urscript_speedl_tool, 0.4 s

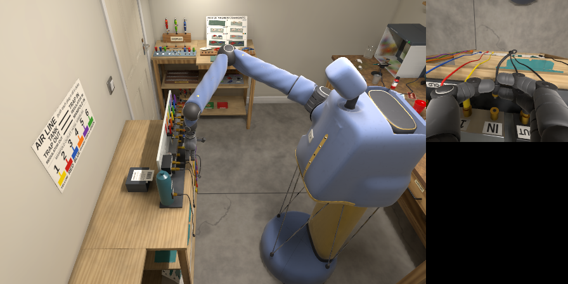R -134 1163 1111, -5 99 9, -1 9 -100, 4, tips 0 -16 158, 15 9 160, -15 13 160. Base. Camera 2076, 0 69 73, 100 0 0

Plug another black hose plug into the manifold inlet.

speedl(in_tool([0.000, 0.001, -0.001, 0.00, 0.00, 0.00]), a=5)
rq_move(255)
set_thumb([0.000, 0.000, 0.000])
set_index([0.000, 0.000, 0.000])
set_middle([0.000, 0.000, 0.000])
set_base([0.000, 0.000, 0.002])
